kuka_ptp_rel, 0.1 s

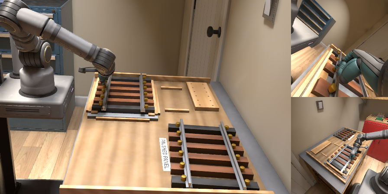R joints 101 44 78 120 8 70 -106, 327 -44 70, -5 29 -96, 11 95 28, 0, tips 18 37 67, 14 43 105, 5 37 63. Torso joints 464. Base. Camera 421 -1274 578, 5 91 -41, 100 -3 6

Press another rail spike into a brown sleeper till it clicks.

PTP_REL {A1 0.58, A2 -0.51, A3 0.89, A4 -0.22, A5 0.49, A6 0.71, A7 0.32}
